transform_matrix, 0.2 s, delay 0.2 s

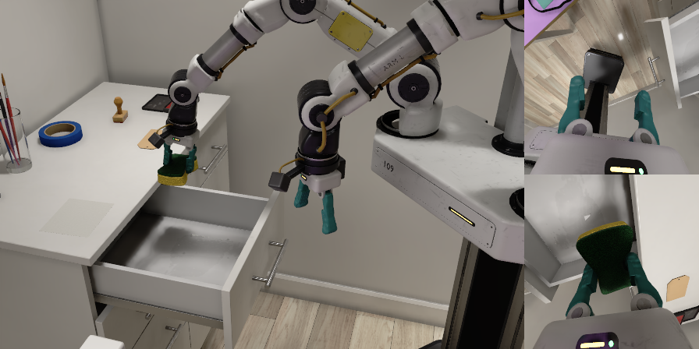R 472 -473 901, 11 -10 -99, 70 -70 15, 38. L 403 -8 1020, 0 0 -100, 0 -100 0, 72. Camera 854 657 1574, -40 -76 -51, -88 47 -1
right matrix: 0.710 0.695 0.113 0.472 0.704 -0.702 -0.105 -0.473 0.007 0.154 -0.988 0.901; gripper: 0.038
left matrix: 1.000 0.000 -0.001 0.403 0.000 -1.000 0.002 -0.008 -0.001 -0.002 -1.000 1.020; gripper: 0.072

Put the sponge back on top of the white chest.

right matrix: 0.710 0.695 0.114 0.477 0.704 -0.701 -0.116 -0.476 0.000 0.163 -0.987 0.902; gripper: 0.036
left matrix: 1.000 0.000 0.000 0.403 0.000 -1.000 0.001 -0.007 0.000 -0.001 -1.000 1.020
